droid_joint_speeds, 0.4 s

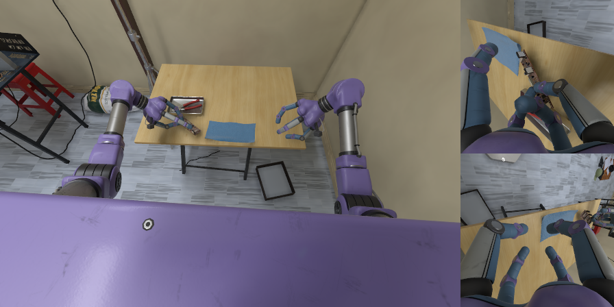R joints 22 14 84 98 -131 11, 594 -208 135, -1 59 -81, 71 58 41, 60, tips 0 -39 179, 40 0 179, 0 40 179, -40 0 179. L joints 29 21 59 94 -110 -8, 651 307 66, 10 -63 -77, -81 39 -43, 0, tips 0 3 174, 110 0 179, -1 -15 181, 26 0 113. Camera 85 5 791, 48 3 -88, 7 -100 0

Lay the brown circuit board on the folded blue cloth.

[0.00, 0.00, 0.01, 0.00, 0.00, 0.00, 0.69, 0.000, 0.000, 0.000, 0.000, 0.000, 0.000, 0.000, 0.000, 0.000, 0.000, 0.000, 0.000, -0.06, 0.00, 0.10, 0.00, 0.06, 0.03, 1.00, 0.000, 0.000, 0.000, 0.000, 0.000, 0.000, 0.000, 0.000, 0.000, 0.000, 0.000, 0.000]
